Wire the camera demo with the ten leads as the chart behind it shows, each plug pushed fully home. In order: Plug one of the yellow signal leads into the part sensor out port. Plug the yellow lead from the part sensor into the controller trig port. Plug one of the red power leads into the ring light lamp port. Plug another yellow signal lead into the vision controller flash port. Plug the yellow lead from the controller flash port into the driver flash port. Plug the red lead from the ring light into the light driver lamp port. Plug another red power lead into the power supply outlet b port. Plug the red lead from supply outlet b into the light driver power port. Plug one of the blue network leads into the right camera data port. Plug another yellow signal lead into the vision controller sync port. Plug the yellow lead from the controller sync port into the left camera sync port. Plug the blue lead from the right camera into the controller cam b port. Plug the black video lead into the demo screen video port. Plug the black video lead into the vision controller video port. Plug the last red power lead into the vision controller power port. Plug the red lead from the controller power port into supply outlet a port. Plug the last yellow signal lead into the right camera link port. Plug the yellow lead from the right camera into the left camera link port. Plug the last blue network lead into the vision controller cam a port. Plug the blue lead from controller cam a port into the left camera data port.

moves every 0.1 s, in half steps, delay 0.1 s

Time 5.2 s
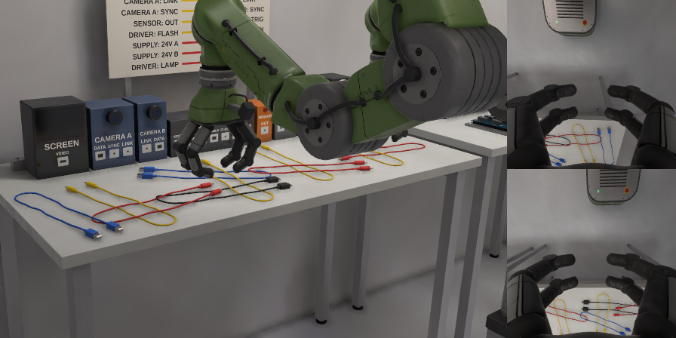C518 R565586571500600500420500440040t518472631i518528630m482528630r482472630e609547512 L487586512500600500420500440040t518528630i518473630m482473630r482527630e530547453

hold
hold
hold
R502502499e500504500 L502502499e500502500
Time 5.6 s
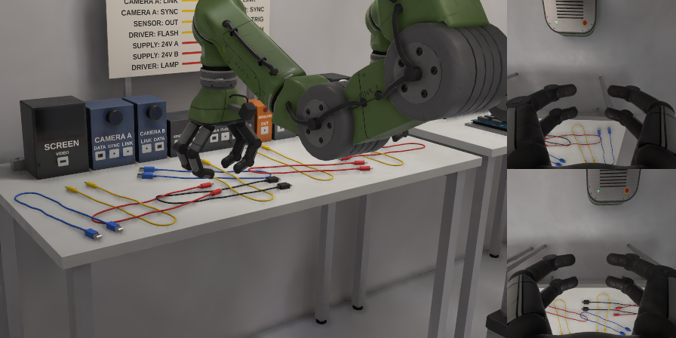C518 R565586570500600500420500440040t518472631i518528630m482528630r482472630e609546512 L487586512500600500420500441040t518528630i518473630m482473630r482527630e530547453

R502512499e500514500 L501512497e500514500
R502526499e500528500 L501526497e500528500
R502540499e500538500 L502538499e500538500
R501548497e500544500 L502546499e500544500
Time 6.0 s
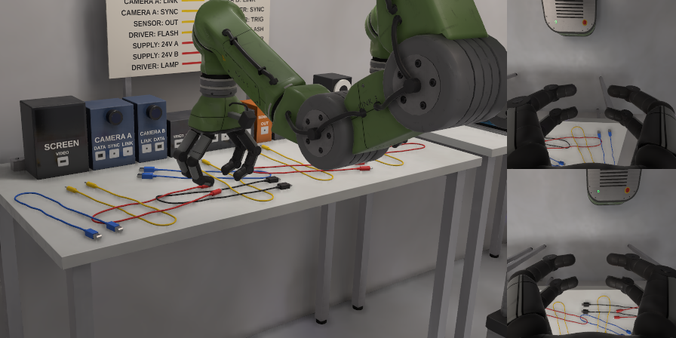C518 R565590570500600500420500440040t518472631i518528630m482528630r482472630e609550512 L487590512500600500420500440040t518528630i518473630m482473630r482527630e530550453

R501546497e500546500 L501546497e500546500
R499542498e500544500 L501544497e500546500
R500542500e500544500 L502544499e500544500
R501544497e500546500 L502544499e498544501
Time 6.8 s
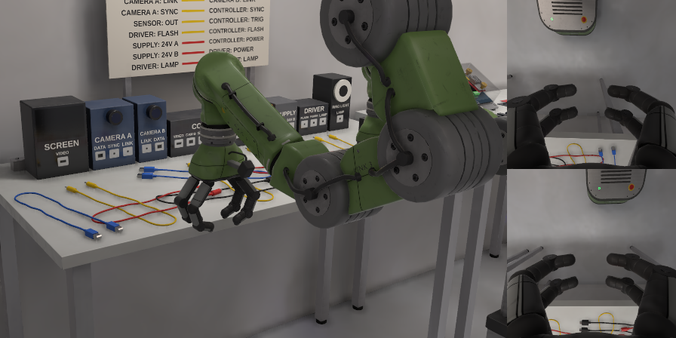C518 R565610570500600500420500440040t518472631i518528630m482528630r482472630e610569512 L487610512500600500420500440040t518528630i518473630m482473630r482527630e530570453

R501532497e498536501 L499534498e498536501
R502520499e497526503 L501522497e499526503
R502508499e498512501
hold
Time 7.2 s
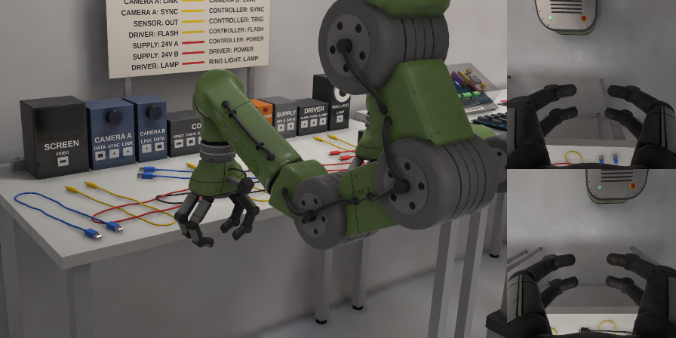C518 R565616570500600500420500440040t518472631i518528630m482528630r482472630e609577512 L487616512500600500420500441040t518528630i518473630m482473630r482527630e530577453

hold
hold
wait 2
B504498500
B510494500
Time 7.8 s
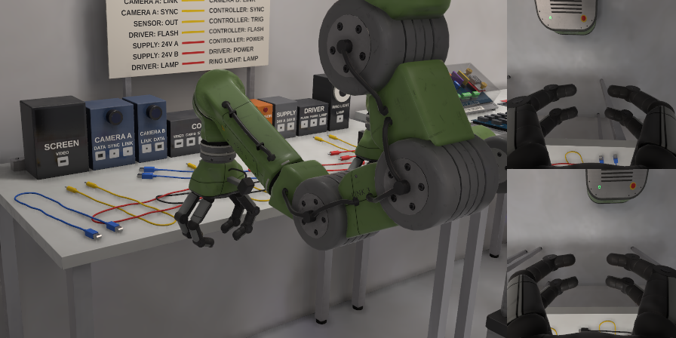C518 R565616570500600500420500440040t518472631i518528630m482528630r482472630e609577512 L487616512500600500420500441040t518528630i518473630m482473630r482527630e530578453

B517490500
B523487500
B529484500
B535481500
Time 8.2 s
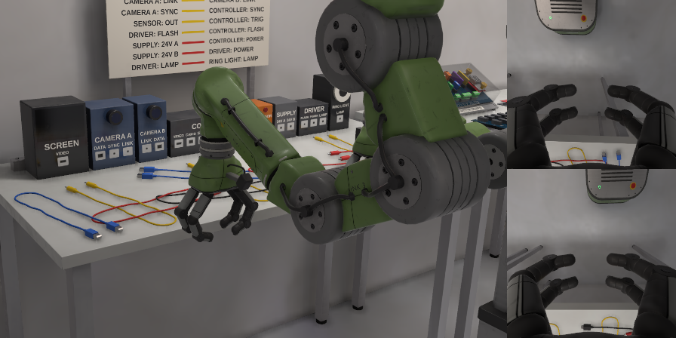C518 R564616577500600500420500440040t518472631i518528630m482528630r482472630e608577519 L486616519500600500420500441040t518528630i518473630m482473630r482527630e529578461

B539479500
B544476500
B548473500
B552471499
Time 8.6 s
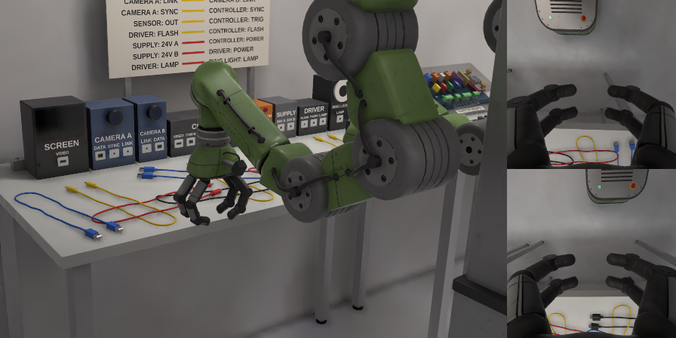C518 R562616597500600500420500440040t518472631i518528630m482528630r482472630e606577539 L483616538500600500420500441040t518528630i518473630m482473630r482527630e527578480

B555470499
B558468500
B559467500
B560466500
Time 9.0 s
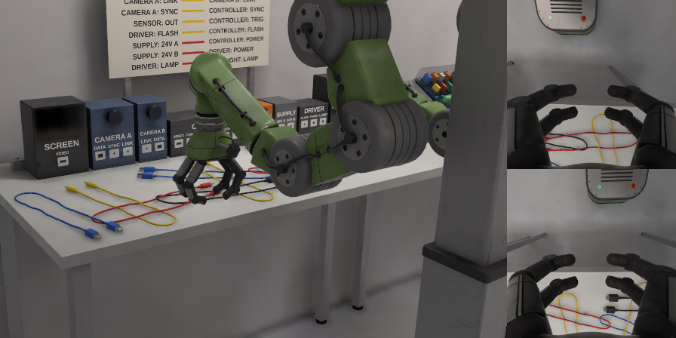C518 R558616624500600500420500440040t518472631i518528630m482528630r482472630e602577566 L480616566500600500420500441040t518528630i518473630m482473630r482527630e523578507

B561466500
B561467500
B560467499
B559467499
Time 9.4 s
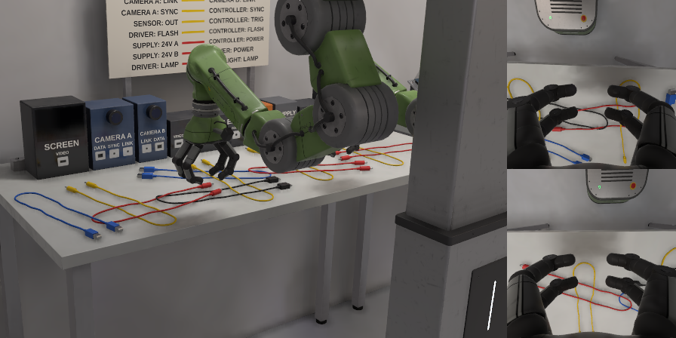C518 R554616655500600500420500440040t518472631i518528630m482528630r482472630e598577596 L476616596500600500420500441040t518528630i518473630m482473630r482527630e519578537

B557468500
B554470500
L501498497 B550472500
B546475500
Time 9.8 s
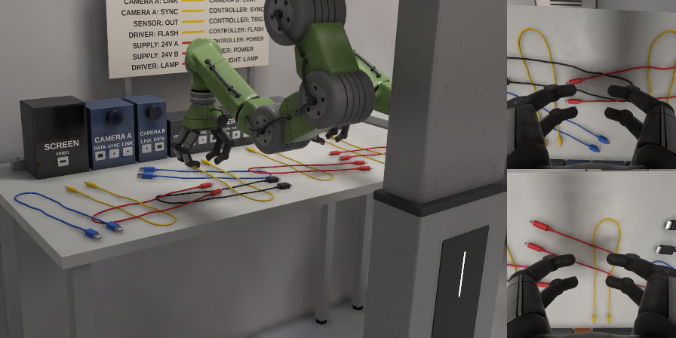C518 R551617683500600500420500441040t518472631i518528630m482528630r482472630e595577624 L472616625500600500419500441040t518528630i518473630m482473630r482527630e515578566

B542477500
B537479500
B531482500
B526486500
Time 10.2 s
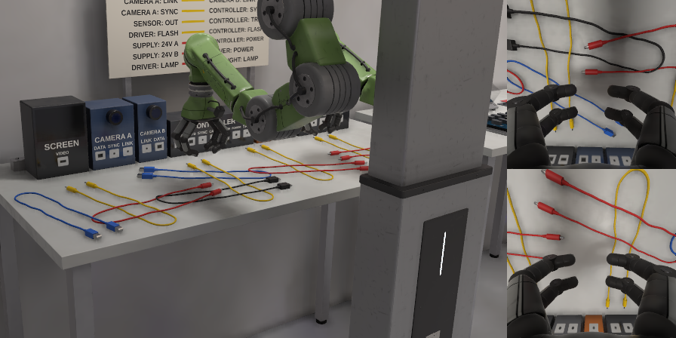C518 R548616705500600500420500441040t518472631i518528630m482528630r482472630e592577645 L469616646500600500419500441040t518528630i518473630m482473630r482527630e513578587

B521489500
B514492500
B508496500
hold
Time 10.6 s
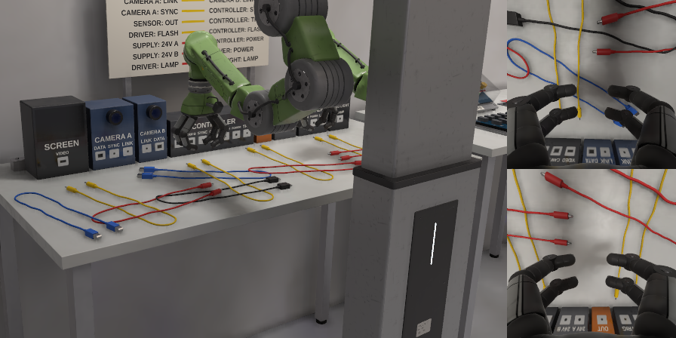C518 R547617715500600500420500441040t518472631i518528630m482528630r482472630e591577656 L468616657500600500419500441040t518528630i518473630m482473630r482527630e511578597

hold
hold
hold
hold
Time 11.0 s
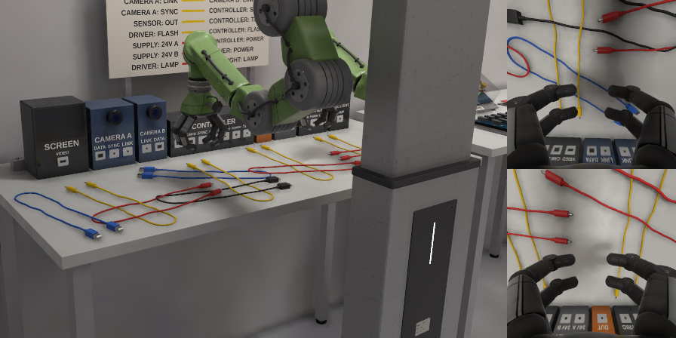C518 R546616715500600500420500441040t518472631i518528630m482528630r482472630e590577657 L468616657500600500419500441040t518528630i518473630m482473630r482527630e511578598

R488504508500498500500
R470508512500494500500
R449514519500490500500e469498529
R430522525500488500500
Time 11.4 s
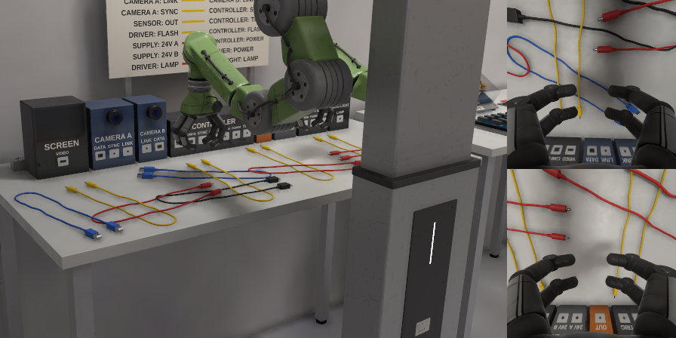C518 R543617717500600500421500439040t518472631i518528630m482528630r482472630e588577659 L468616658500600500419500441040t518528630i518473630m482473630r482527630e511578598

R420524532501486502500
R418524533501486502500
R431524527501490502500
R446524521503494503500
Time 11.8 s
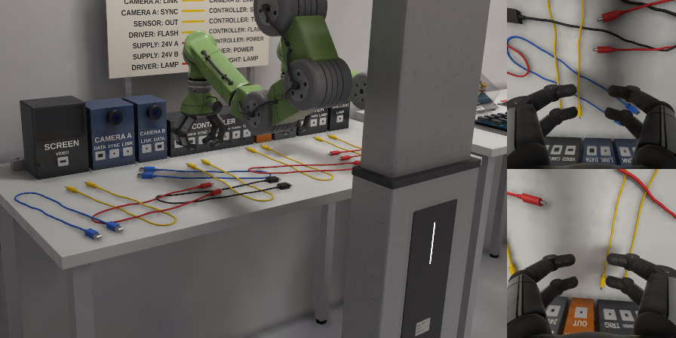C518 R527623724501600499427500431040t518472631i518528630m482528630r482472630e577577669 L468616657500600500419500441040t518528630i518473630m482473630r482527630e511578598

R464518512503496503500
R481510507
R492504502
hold
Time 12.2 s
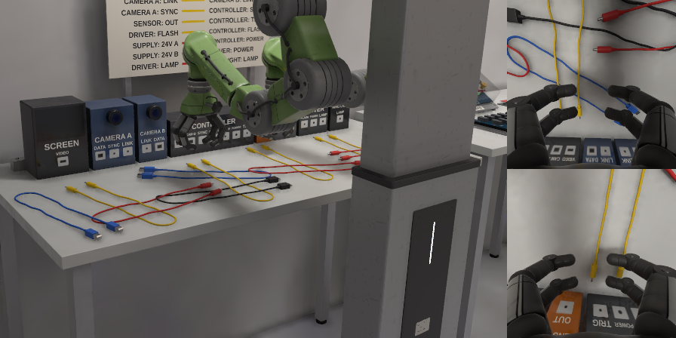C518 R518627727501600499429500429040t518472631i518528630m482528630r482472630e571578674 L468616657500600500419500441040t518528630i518473630m482473630r482527630e511578598

hold
hold
R503506497500504500500t500507500i500495501m500495501r500505501
R501512493500508500500
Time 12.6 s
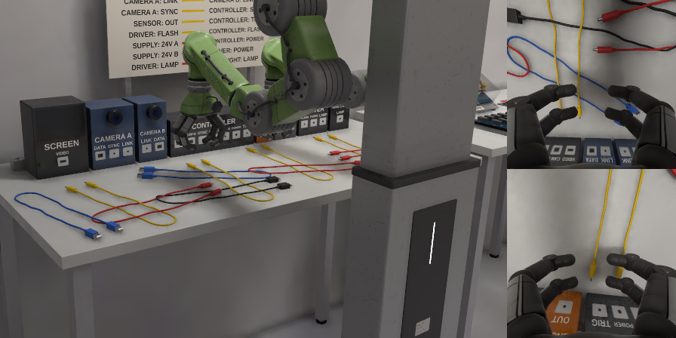C518 R517627727500600500429500429040t518472631i518528630m482528630r482472630e571578674 L468616657500600500419500441040t518528630i518473630m482473630r482527630e511578598

R502518490500512500500i500495500m500495500r500505500
R501524488500516500500i500495500m500495500r500505500
R501526488501516502500i500495500m500495500r500505500
R502524490501512502500t500501500i500495500m500495500r500505500
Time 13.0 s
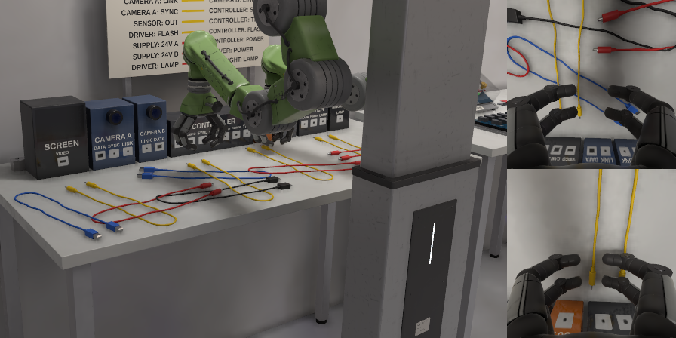C518 R517632725500600500422500437027t518479631i518521631m482521631r482479631e572579672 L468616657500600500419500441040t518528630i518473630m482473630r482527630e511578598

R502524495500508500500t500503500i500495500m500495500r500505500
R501522497t500504500i500495500m500495500r500505500
R500514500t500504500i500495500m500495500r500505500
R502510499t500504500i500495500m500495500r500505500
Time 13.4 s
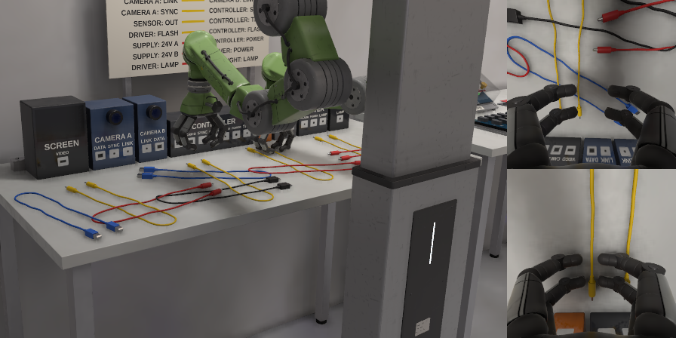C518 R517637725500600500419500441018t518482631i518515631m482515631r482485631e572581671 L468616657500600500419500441040t518528630i518473630m482473630r482527630e511578598

Rt500504500i500495500m500495500r500505500
Rt500504500i500495500m500495500r500505500
Rt500504500i500495500m500499500r500501500
Rt500504500i500495500m500501500r500499500
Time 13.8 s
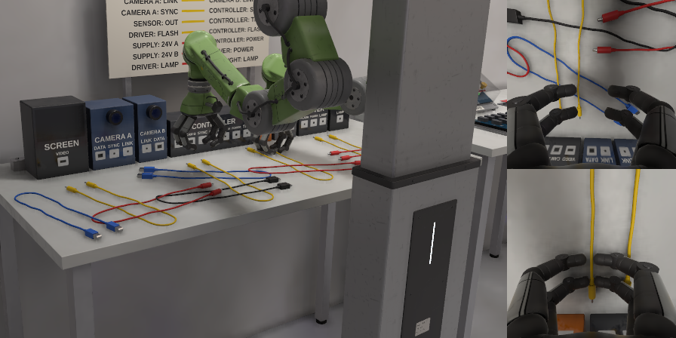C518 R517638725500600500419500441007t518487631i518510631m482510631r482490631e572582671 L468616657500600500419500441040t518528630i518473630m482473630r482527630e511578598

Rt500504500i500495500
Rt500504500i500495500
Rt500504500i500495500
Rt500505500i500494500
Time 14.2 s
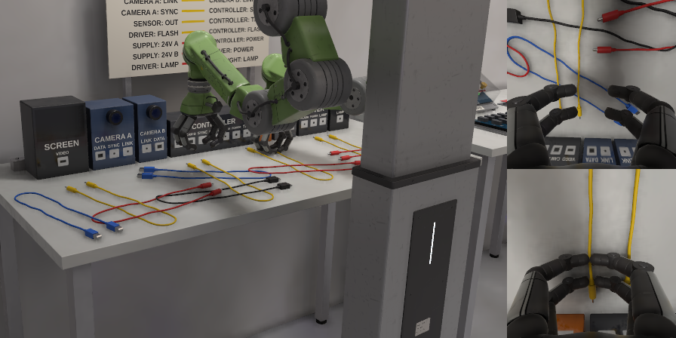C518 R517638725500600500419500441000t518490631i518506631m482511631r482489631e572582671 L468616657500600500419500441040t518528630i518473630m482473630r482527630e511578598

Rt500502498i500496497m500497498r500503498
Rt500506495i500490493m500490495r500510495
Rt500510493i500485489m500485492r500515492
Rt500511493i500484489m500486492r500514492
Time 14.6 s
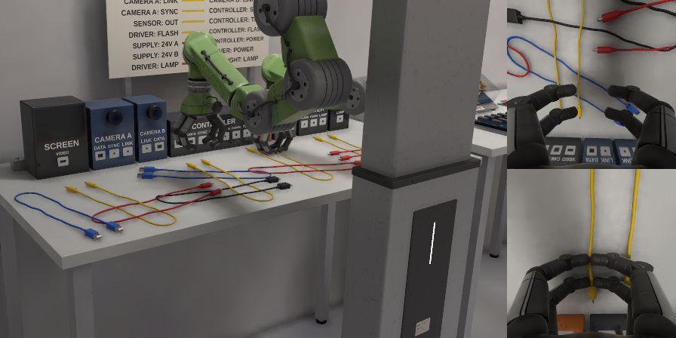C518 R517638725500600500419500441000t518491630i518505630m482509629r482491629e572582671 L468616657500600500419500441040t518528630i518473630m482473630r482527630e511578598

R503494497
R503486497
R502468499t500508495i500486492m500489494r500511494
R502456499t500505497i500491495m500494497r500507497
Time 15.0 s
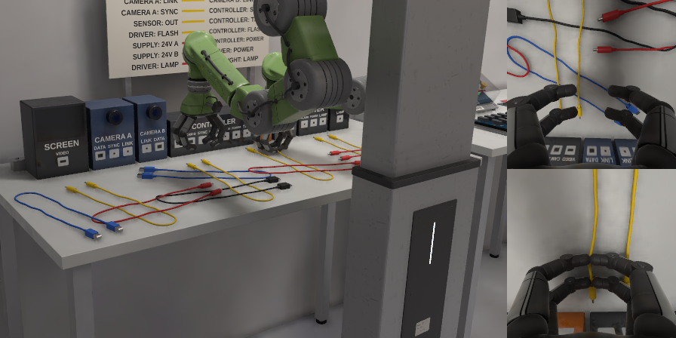C518 R517636725500600500419500441000t518492630i518505630m482508629r482492629e572581671 L468616657500600500419500441040t518528630i518473630m482473630r482527630e511578598

R500458500i500492496m500495498r500505498
R500468500t500505497
R502482499r500506497
Rt500504498i500493497m500496498r500504498
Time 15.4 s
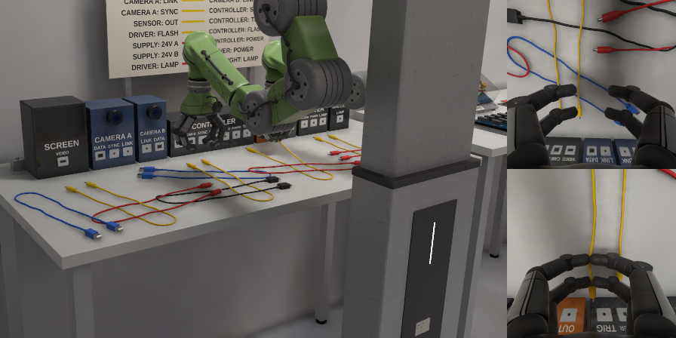C518 R517628725500600500419500441000t518491631i518505631m482508630r482491630e572578672 L468616657500600500419500441040t518528630i518473630m482473630r482527630e511578598

R501498497
Ri500493496
hold
R503498501
R510496507500502500500
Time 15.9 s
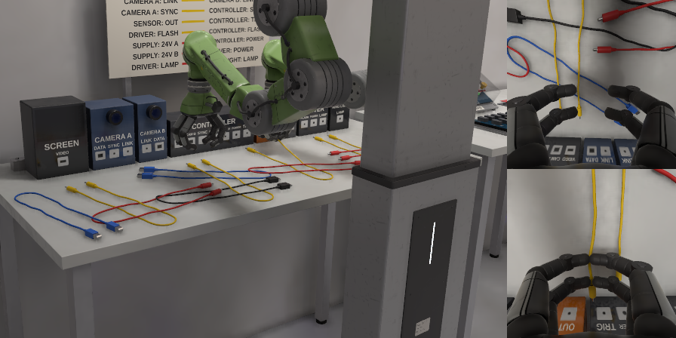C518 R517628725500600500419500441000t518491631i518505631m482508630r482491630e572578672 L468616657500600500419500441040t518528630i518473630m482473630r482527630e511578598

R520492515500504500500
R530490526500504500500
R534492535500506500500
R520500535503506501500
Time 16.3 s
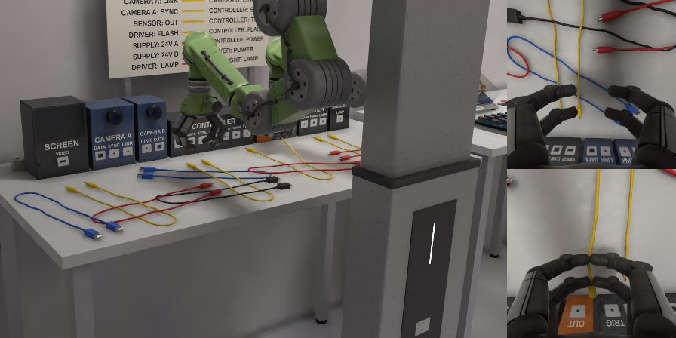C518 R521627728500600500418500443000t518491631i518505631m482508630r482491630e573577673 L468616657500600500419500441040t518528630i518473630m482473630r482527630e511578598

R505508531
R496510524
R491508519
R492506510
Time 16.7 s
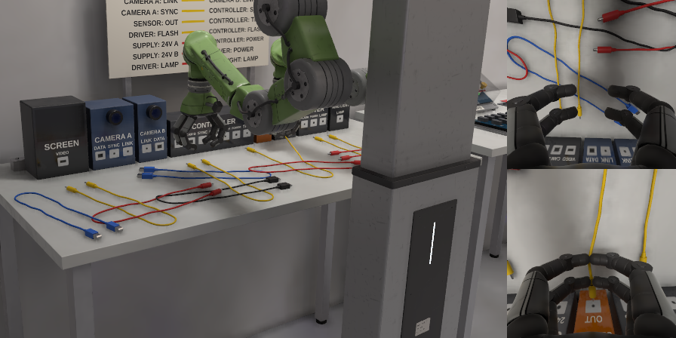C518 R523628735500600500417500445000t518491631i518505631m482508630r482491630e572577677 L468616657500600500419500441040t518528630i518473630m482473630r482527630e511578598

R497502503
R500500500
hold
hold
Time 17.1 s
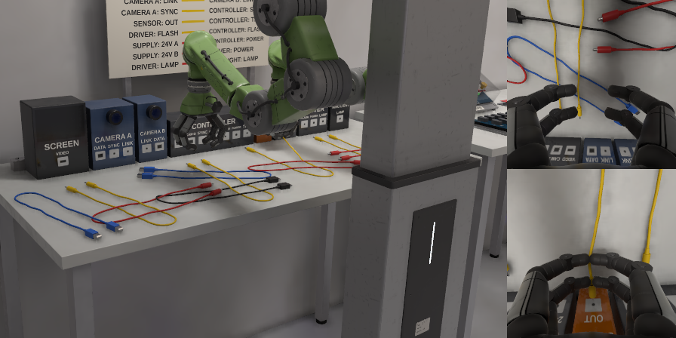C518 R522629737500600500417500445000t518491631i518505631m482508630r482491630e571577678 L468616657500600500419500441040t518528630i518473630m482473630r482527630e511578598

hold
R500498500
R498498501
R497496503501502502500
R496496506
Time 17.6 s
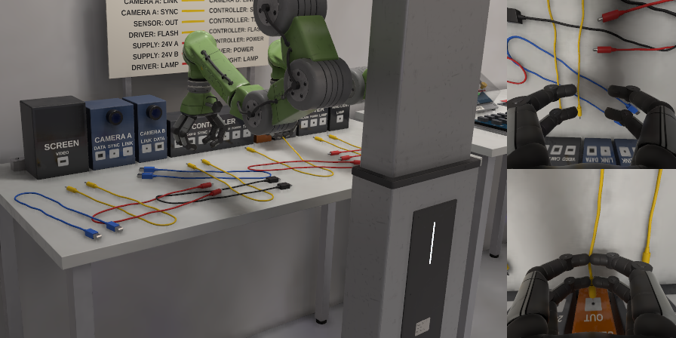C518 R521629737500600501417500445000t518491631i518505631m482508630r482491630e571577678 L468616657500600500419500441040t518528630i518473630m482473630r482527630e511578598

R496498506
R494500507
R493500510
R492500510
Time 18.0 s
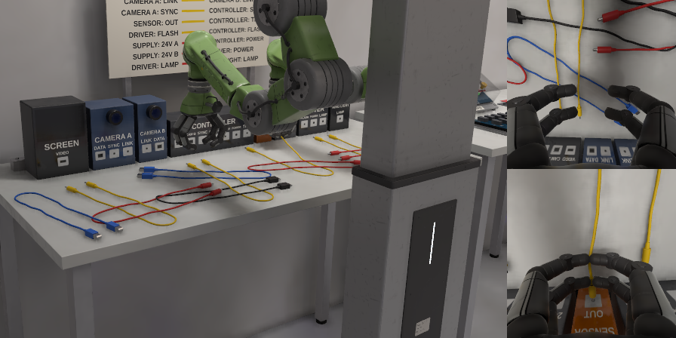C518 R520629739499600501416500445000t518491631i518505631m482508630r482491630e570576680 L468616657500600500419500441040t518528630i518473630m482473630r482527630e511578598

R491496513t500505497r500505498
R492496512i500492495m500495497r500506497
R491492513t500506497i500491495m500494497
R490492516t500506496i500490494m500493496r500507496
